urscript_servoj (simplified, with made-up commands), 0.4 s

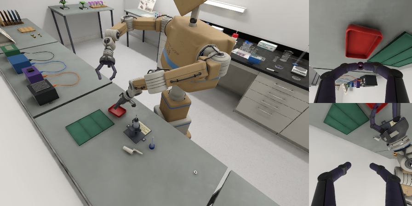R joints 83 37 -93 91 -26 12 -15, 503 -44 279, 26 83 -50, -95 30 0, 46, tips 0 -32 146, 0 31 146. L joints 81 0 -125 81 -24 -30 35, 464 -21 62, 48 -37 -79, 61 79 0, 10, tips 0 13 129, 0 -13 130. Torso joints 581. Base. Camera 541 752 808, -31 -66 -68, -93 35 9
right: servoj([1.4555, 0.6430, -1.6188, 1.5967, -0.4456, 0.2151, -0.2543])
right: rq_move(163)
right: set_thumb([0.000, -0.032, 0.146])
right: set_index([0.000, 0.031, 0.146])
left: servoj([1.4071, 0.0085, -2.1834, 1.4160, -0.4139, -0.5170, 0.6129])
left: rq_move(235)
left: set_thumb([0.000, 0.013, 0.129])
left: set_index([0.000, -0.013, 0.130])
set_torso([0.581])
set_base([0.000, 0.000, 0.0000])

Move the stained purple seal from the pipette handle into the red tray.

right: servoj([1.4552, 0.6430, -1.6187, 1.5959, -0.4453, 0.2160, -0.2546])
right: rq_move(162)
right: set_thumb([0.000, -0.031, 0.146])
right: set_index([0.000, 0.030, 0.147])
left: servoj([1.3861, 0.0043, -2.1944, 1.3913, -0.3897, -0.5148, 0.5955])
left: rq_move(255)
left: set_thumb([0.000, 0.008, 0.126])
left: set_index([0.000, -0.003, 0.125])
set_base([0.000, 0.000, -0.0003])
